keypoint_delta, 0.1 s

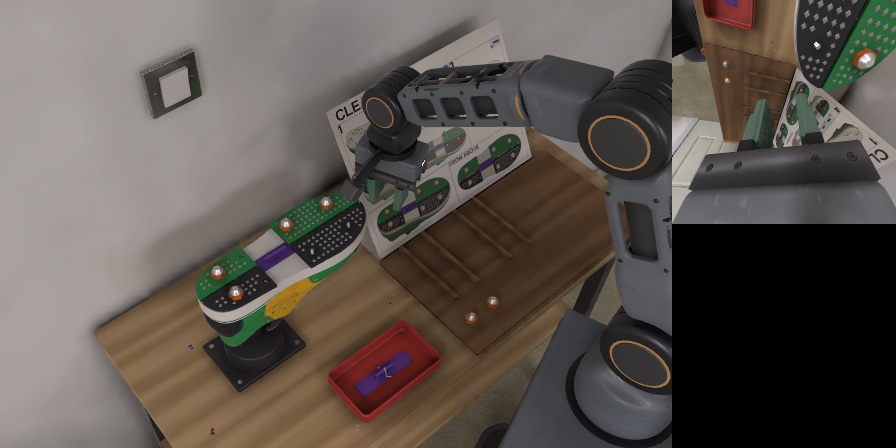R 73 858 778, -1 100 0, -90 -1 45, 30. Camera 1118, -1 77 64, 100 1 0

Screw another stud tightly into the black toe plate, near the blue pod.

R539510493507499521496500478
